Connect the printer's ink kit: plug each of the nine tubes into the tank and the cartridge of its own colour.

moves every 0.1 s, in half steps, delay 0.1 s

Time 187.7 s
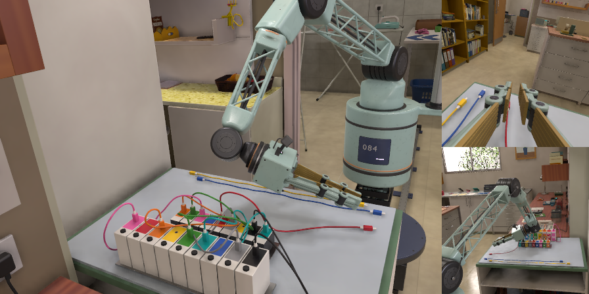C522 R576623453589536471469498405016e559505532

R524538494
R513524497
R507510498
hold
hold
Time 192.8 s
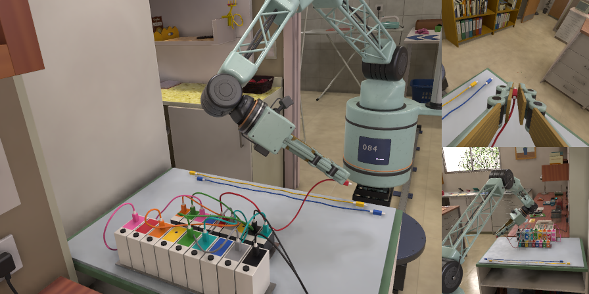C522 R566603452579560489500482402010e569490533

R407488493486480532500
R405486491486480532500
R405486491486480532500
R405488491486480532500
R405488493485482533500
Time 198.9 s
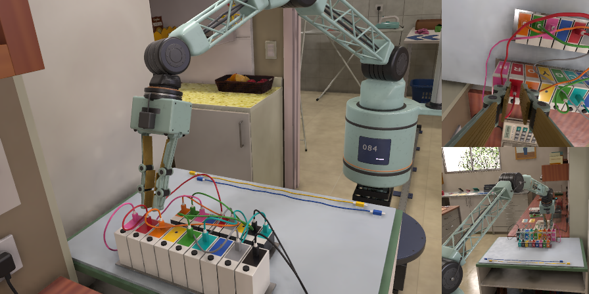C522 R455606443482593469588501452020e557494542

R526426562512492501500
R525448566522486503500
R521472563530480505500
R518494558535476507500
R516500560537476509500
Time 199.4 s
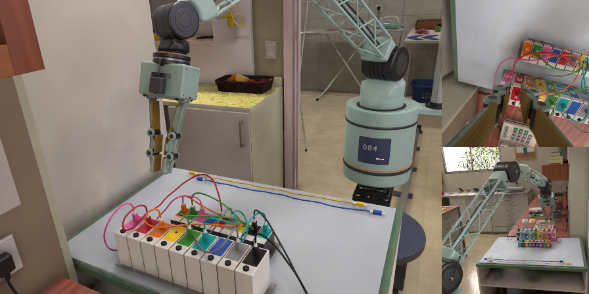C522 R460591458481596478592509461020e564478549

R517506558535478509500
R515514557535478509500
R515514557537478509500
R515514557537478509500
R515514555537478509500
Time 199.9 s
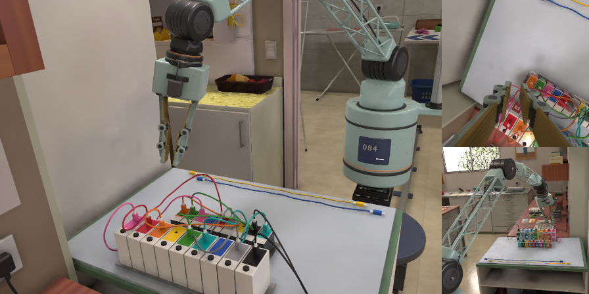C522 R464592472476597499596524484020e569474547

R515516557535478509500
R517516558535478509500
R515514557537478509500
R515514555537478509500
R515516557535478509500
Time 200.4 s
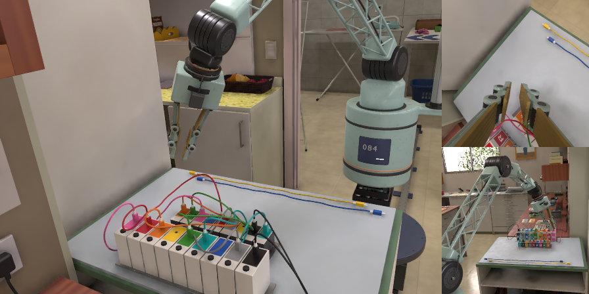C522 R468595489464591522593533515020e575471545

R515514557535478509500
R513516555534478511500
R514522553534478511500
R514524553535478509500
R514528551535478509500
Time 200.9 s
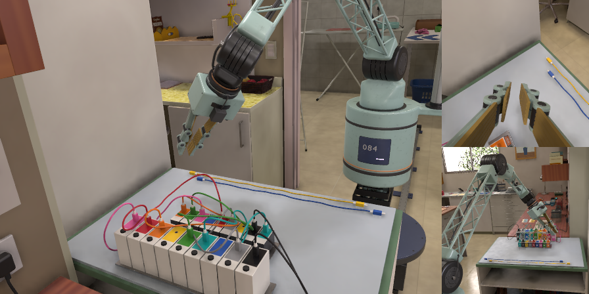C522 R471599504450578537584533543020e581468543

R514530551534480511500
R513534548534480511500
R512538544535478509500
R510542542535478509500
R510542542533478510500
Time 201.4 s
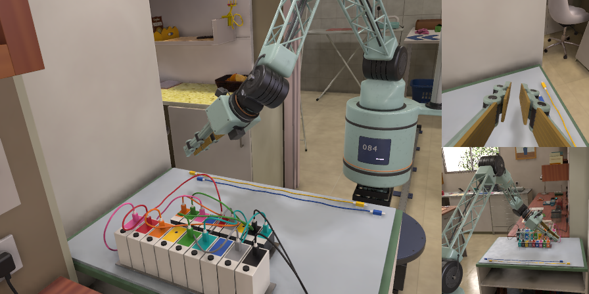C522 R474606515437563545572525565020e583470539

R509546539533478510500
R509546537533480508500
R510550535531480508500
R511554538527482509500
R509556537519488507500
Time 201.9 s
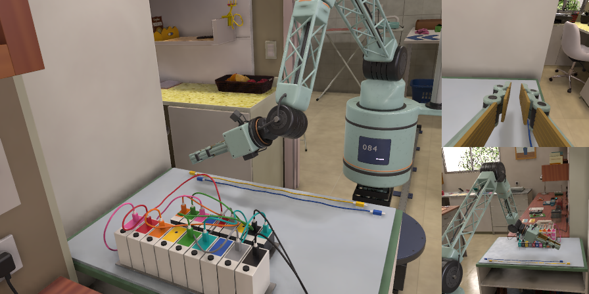C522 R477619527422542546553506585020e580480532

R510554535512494503500
R509544531
R506532524
hold
R501506504
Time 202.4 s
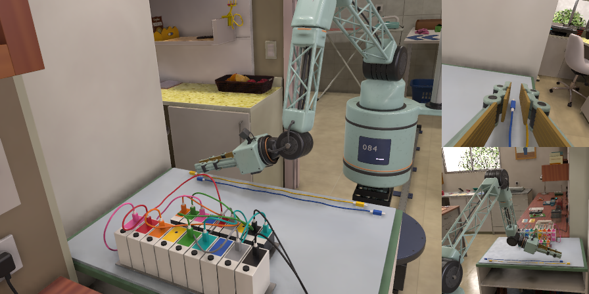C522 R479631535417535544547500588020e575490527

hold
hold
R499512498
R497524495502500500500
R497530495
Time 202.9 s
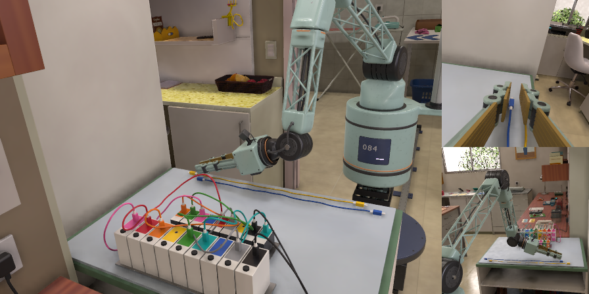C522 R479632536418535544547500588020e574491527

R499526498
R500522500500500502500
R500518500
hold
hold
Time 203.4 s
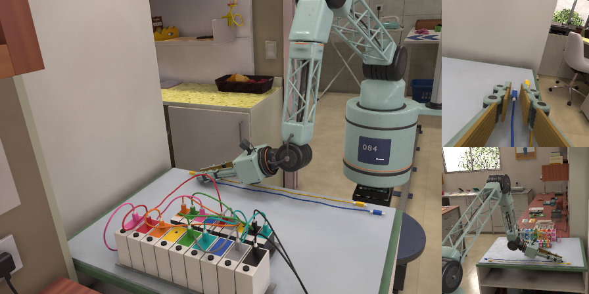C522 R479639535417534545548500588020e572498524

hold
R500500500500500500480
hold
hold
hold
hold
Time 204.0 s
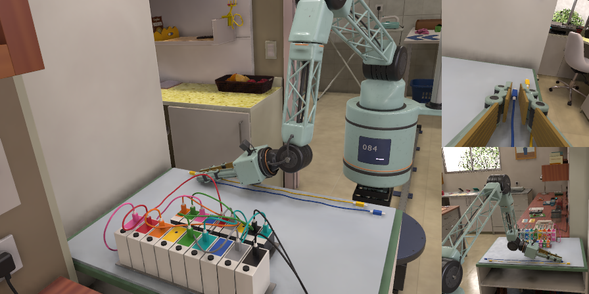C522 R479639535417534545548500588011e572498524

hold
R500492500
R500474500
R500452500499500498500
R500432500497502497500
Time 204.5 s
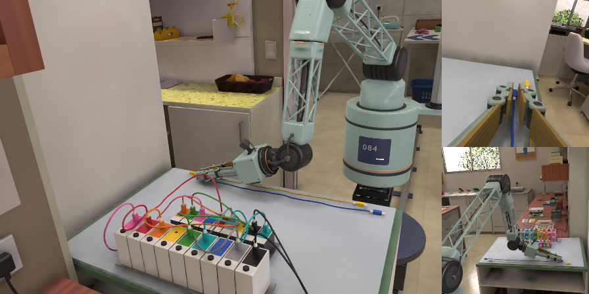C522 R479637535417534545548500588010e572496524

R500418498491508496500
R501408494483514496500
R502406484477520494500
R503418470471522491500
R505434454471522491500
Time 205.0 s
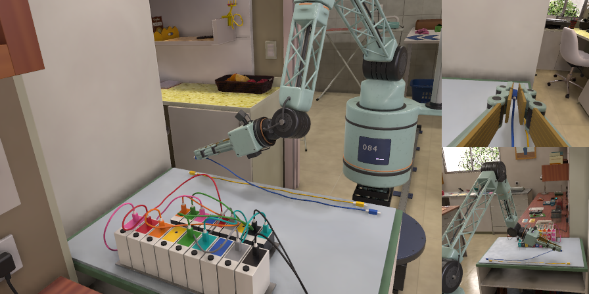C522 R479616534422542547555508583010e581476535

R507448440471522491500
R508462428469522492500
R508474419469522492500
R508482418469520492500
R509486416469520492500
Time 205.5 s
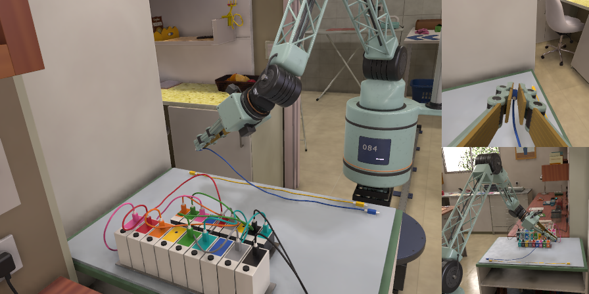C522 R481603520436559549571522567010e587466539

R508486418469520492500
R508488418469520492500
R508488418467520492500
R510488418467520492500
R510486420467520492500
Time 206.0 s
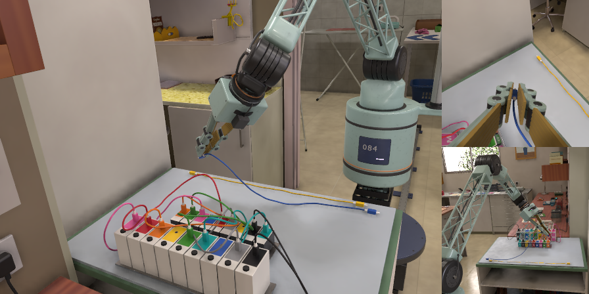C522 R484599496452577541585531542010e587468537

R508488419467520492500
R508488419467522492500
R508490419467522492500
R508488418467522492500
R510486420467520492500
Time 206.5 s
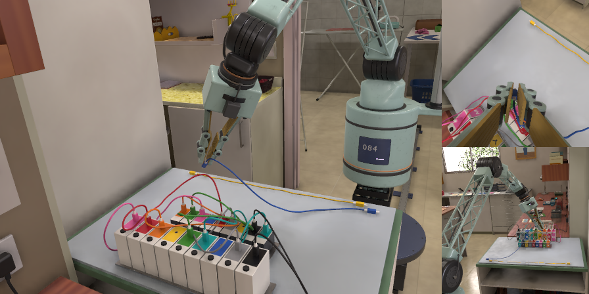C522 R487595476463589528593533517010e585471535

R510488420467520490500
R510490420467522490500
R508490419467522490500
R508488419467522492500
R510488420467522492500
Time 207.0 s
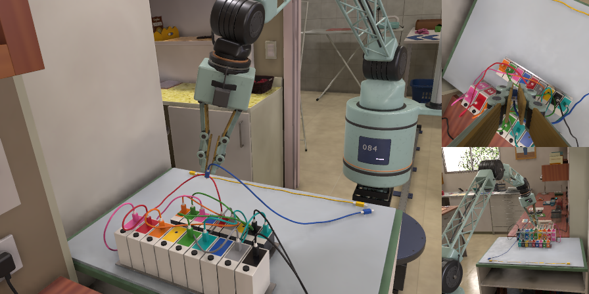C522 R490591452476597507596525487010e583475533

R510490418467522492500
R508490418467522492500
R508490419467522492500
R509502416467520492500
R510520410469518492500
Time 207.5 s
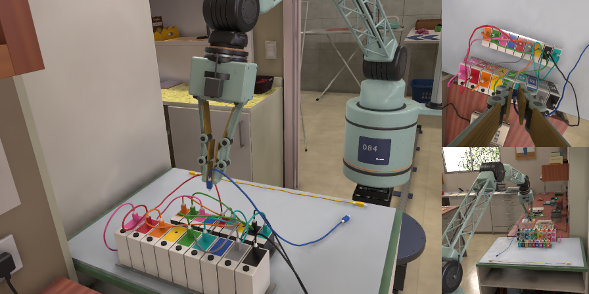C522 R492587430482597485592511463010e581479531

R510546418475514494500
R508574442484510498500
R503586472492504500500
R500582492
R500568502
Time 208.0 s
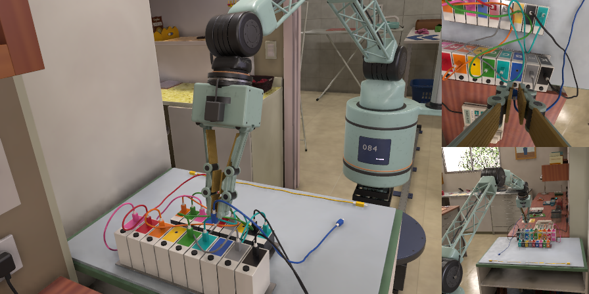C522 R494598413484594471588500452010e579487526

R501554504
R501536504
R500518502
R500506502
hold
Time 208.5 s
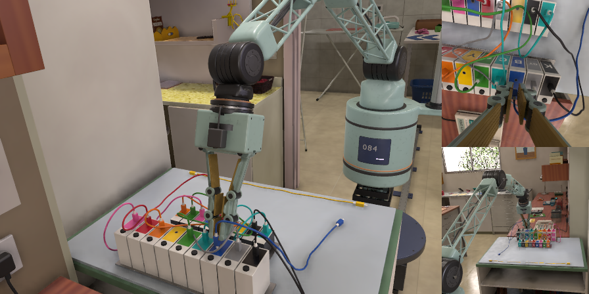C522 R494610413484594470588500452010e578490524

hold
R504504509498500500500
R508506518496500499500
R511504523
R511502521
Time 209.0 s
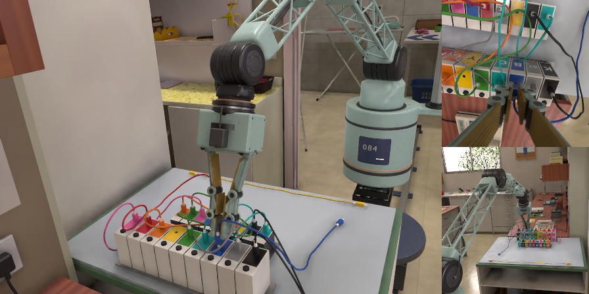C522 R495610415484593468588499452010e578488526

R511500521
R510500517
R503500503
R494500490
R494502490
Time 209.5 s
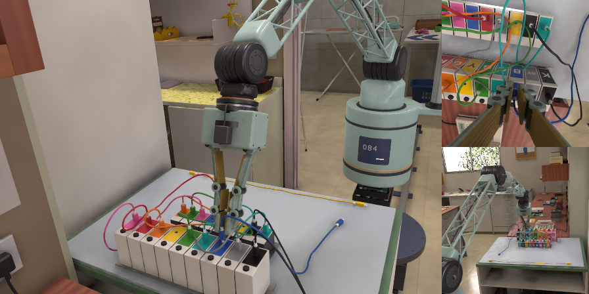C522 R497611418484593468588499452010e580483529

R497504495
R500506498
R500510500
R500518500
R500524500502500499500
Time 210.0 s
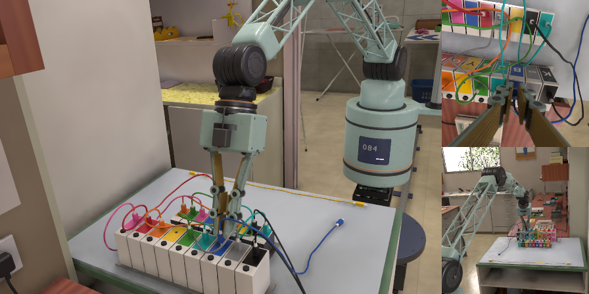C522 R497612417484593468588499452010e579485527

R498532500
R498538500505500497500
R498538500505500497500
R498532500
R500518500504500499500
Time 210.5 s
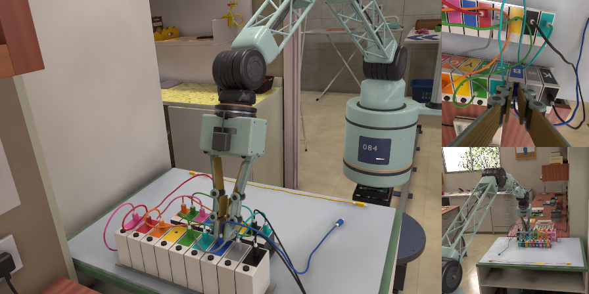C522 R497614417484593468588498452010e578487527

R500502500502500499500
R500498500
hold
hold
hold
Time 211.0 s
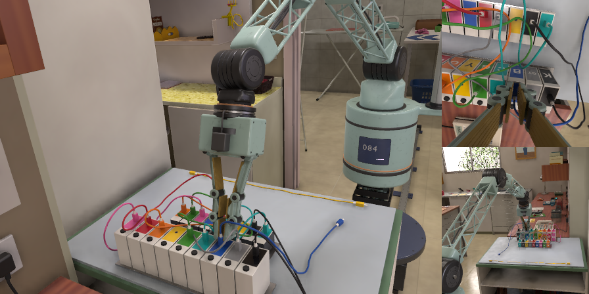C522 R497614417485594469588498452010e578487526

hold
R500498502
hold
hold
R500498502500500502510
hold
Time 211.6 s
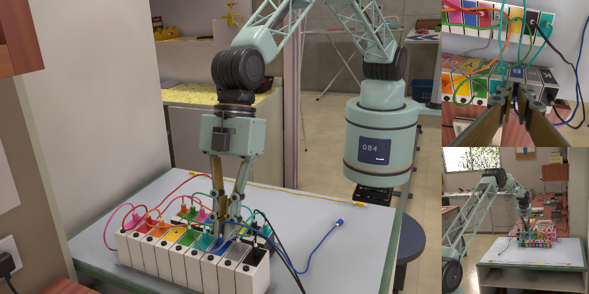C522 R497614417485594469588498452010e578487527

hold
hold
hold
R500500500
R501492502
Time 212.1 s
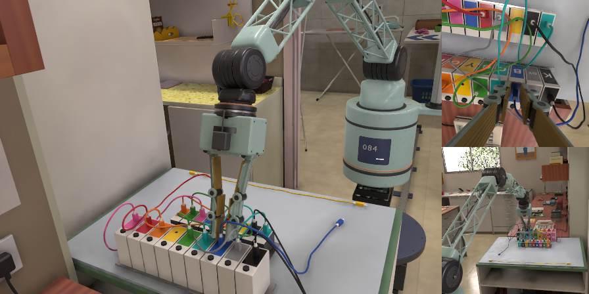C522 R496613417484594469588499452020e578486527

R504474509
R508454516
R513436522
R524426529503502497500
R538420538507502496500
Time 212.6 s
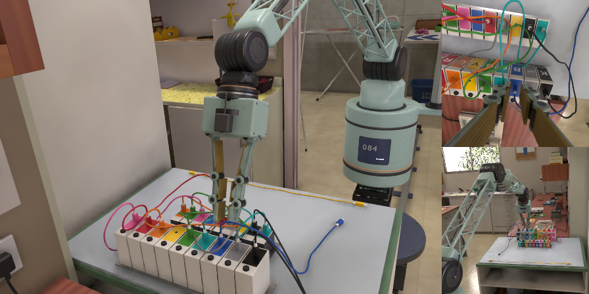C522 R499603421484593468588499452020e581480531

R553432544515502489500
R566456543523504481500
R570484540531506477500
R573504537535506476500
R574514535535506474500
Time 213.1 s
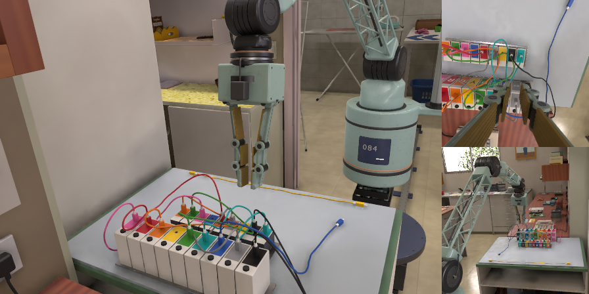C522 R514590432495599484586496448020e588470535

R574520533535508474500
R574524533535508474500
R574524533535506474500
R572528532536506472500
R572528532536506472500
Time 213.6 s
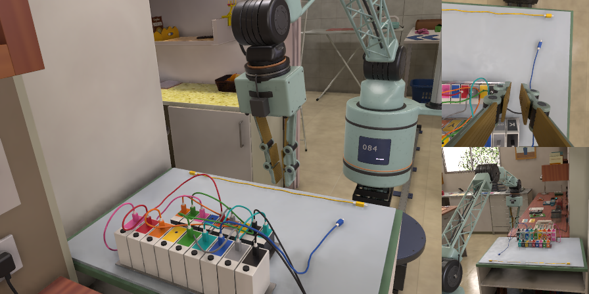C522 R531594440512599509581495442020e588481525

R570534532534508471500
R570540532533508473500
R565546529535506474500
R564552526536506472500
R558558525536506472500
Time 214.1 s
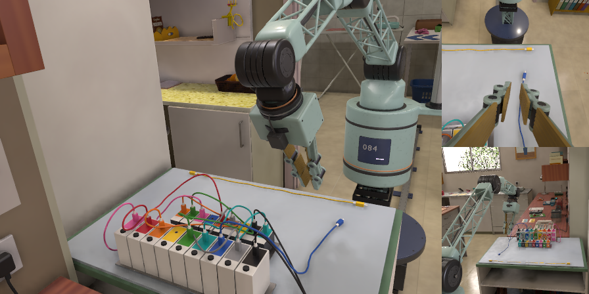C522 R549603448533588534577496436020e585498514

R551562525534508471500
R546566522531508477500
R542570521523508483500
R541566518517506488500
R533560516513502489500
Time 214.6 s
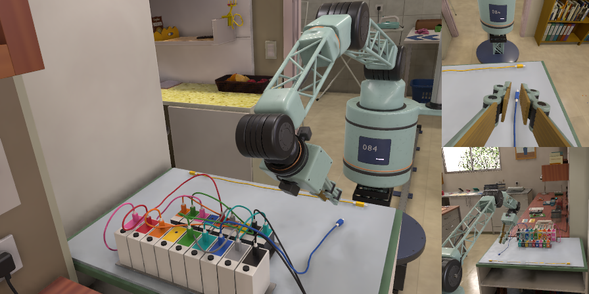C522 R563620454552568552571499430020e581523504

R528552511509502490500
R522540510506500493500
R515524508503500497500
hold
hold
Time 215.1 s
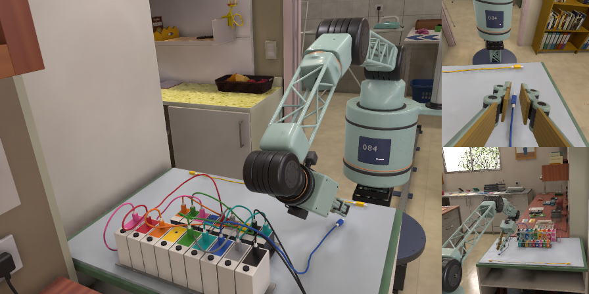C522 R569630457556561556571500430020e580532501

hold
hold
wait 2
R500502498
hold
hold
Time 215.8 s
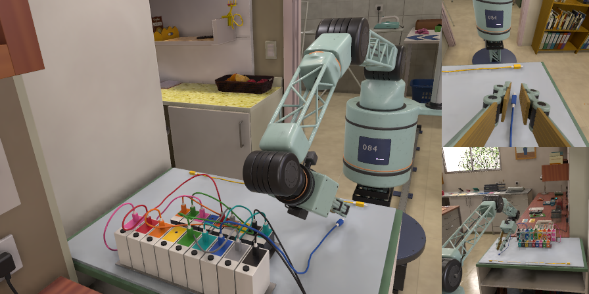C522 R569630457556561556571500429020e580532501

hold
R500512500
R499524498
R499530498502500499500
R500526500
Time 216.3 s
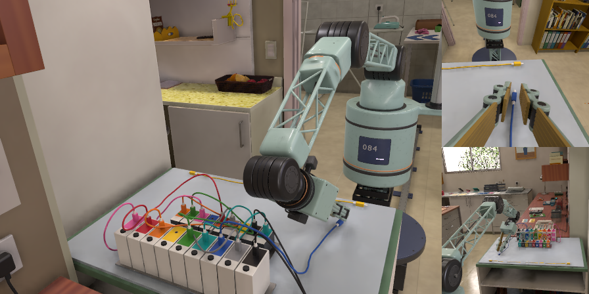C522 R569634457556561556571500429020e580534500

R500524500
R500518500
hold
hold
hold
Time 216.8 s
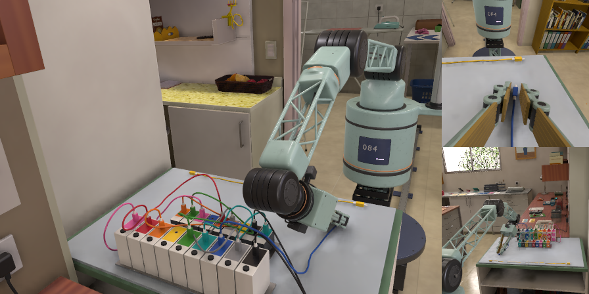C522 R569638457556560557571500429020e580539499

R500500500500500500480
hold
hold
hold
hold
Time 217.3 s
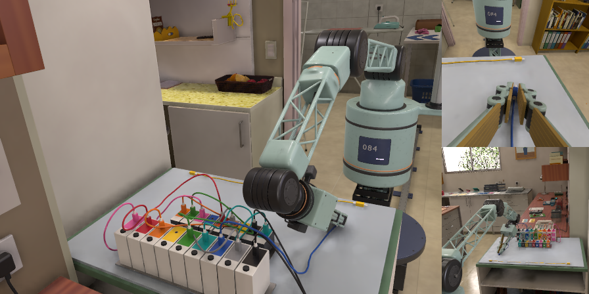C522 R569638457556560557571500429010e580539499

hold
R500490500
R500474500
R500452500498500501500
R500434500495500503500
R498426500490498508500
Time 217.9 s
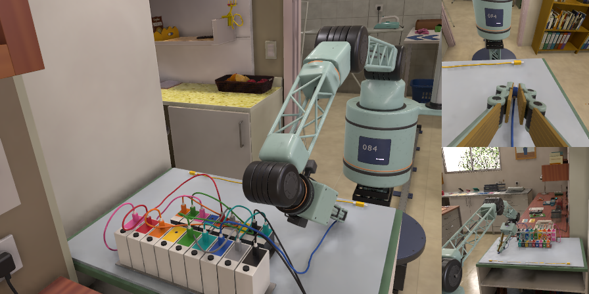C522 R569633457556561556571500429010e580535500

R496426501484496513500
R491428502479496517500
R479430503474496522500
R466432504469494523500
R451440506467494525500
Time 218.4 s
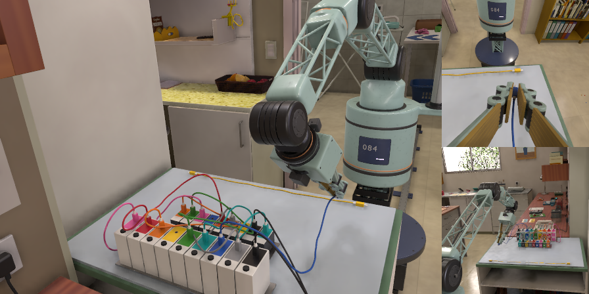C522 R567615457547574548573497431010e586506508

R440450508467494525500
R431462512469496525500
R425474512468496527500
R423480512468494527500
R423480512468494527500
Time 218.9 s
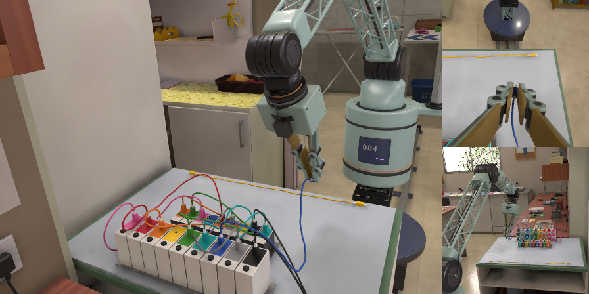C522 R551603459529592526577494436010e589478526

R423482512468494527500
R422482514468496527500
R422482514468496527500
R422482514467496525500
R425484512467494525500
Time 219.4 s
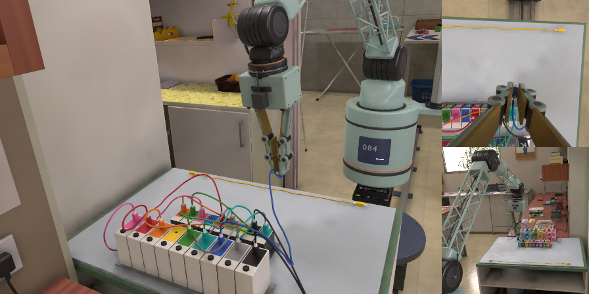C522 R531599463507600500581494442010e591460543

R422484514468494527500
R423484512468496527500
R423484512469496525500
R427492513469496523500
R429502511469496523500
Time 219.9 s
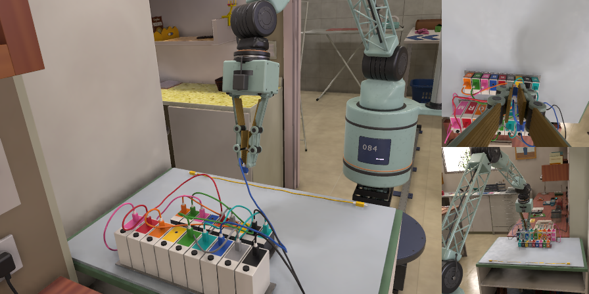C522 R511594466488595472585496448010e591449559

R442516510474498520500
R459528508482498516500
R472532505487498511500
R479528503489500510500
R483522504490500508500
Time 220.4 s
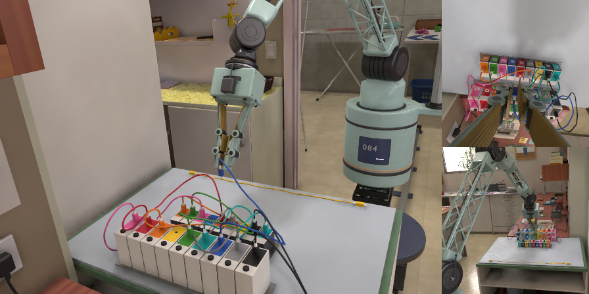C522 R498597468476586454587498451010e586449565

R486530505492500506500
R489540501
R496548499498498501500
R498548500
R498550501498500501500
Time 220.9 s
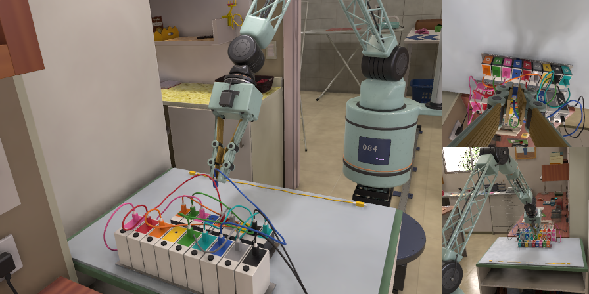C522 R494606468472581449587500451010e581453564

R498560500
R500556500
R500548500
R498528493
R490514481
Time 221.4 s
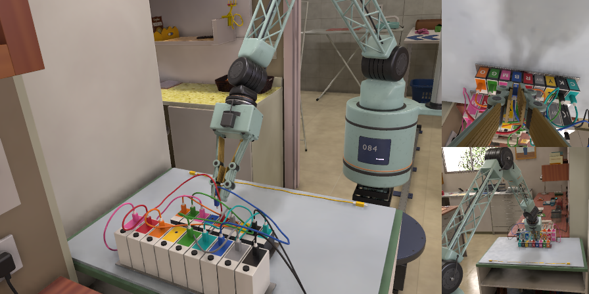C522 R494621469471580447587500452010e575461559

R486506474
R484500471
R484498471
R484498471
R487498478
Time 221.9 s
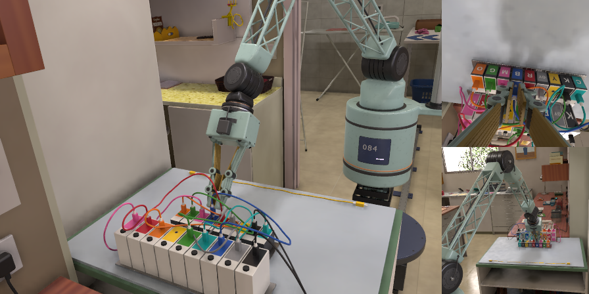C522 R491623463472581448588500452010e573465555

hold
R497496497
hold
hold
R503500505500500502500
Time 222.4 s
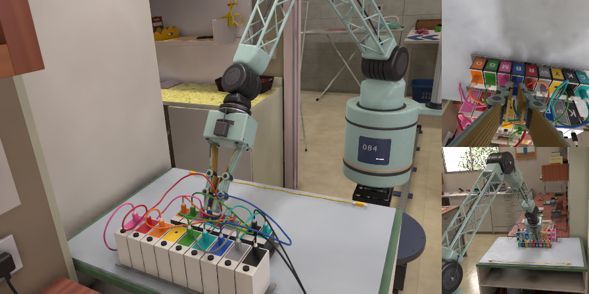C522 R489623460471580448587500452010e573466554

R508500510497500503500
R508502510
R504504507
R501508502
R502510500
